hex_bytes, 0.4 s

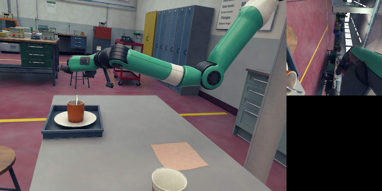R -269 199 901, -31 48 82, -95 -17 -26, 24, tips 24 27 134, 25 89 136, 9 54 93. Camera 457, 3 29 96, 99 -10 0

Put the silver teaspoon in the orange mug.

done
